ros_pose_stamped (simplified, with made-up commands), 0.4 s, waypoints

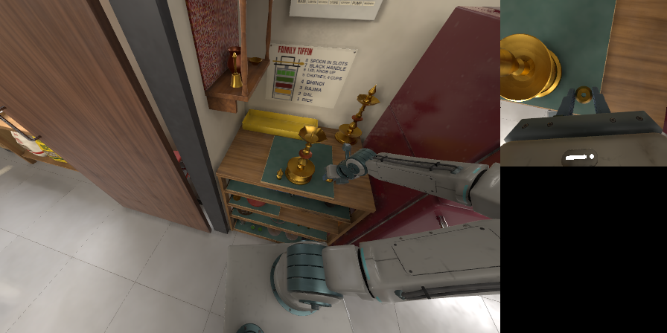R 428 -223 73, 40 -2 -92, -6 -100 -1, 33. Base. Camera 0 147 671, 65 -2 -76, -4 -100 0
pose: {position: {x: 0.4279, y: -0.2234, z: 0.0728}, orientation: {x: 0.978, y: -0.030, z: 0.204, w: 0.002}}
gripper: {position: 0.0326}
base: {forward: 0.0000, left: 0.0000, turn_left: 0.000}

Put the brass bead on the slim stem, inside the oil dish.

pose: {position: {x: 0.4657, y: -0.2410, z: 0.2059}, orientation: {x: 0.955, y: -0.241, z: 0.166, w: 0.039}}
gripper: {position: 0.0000}
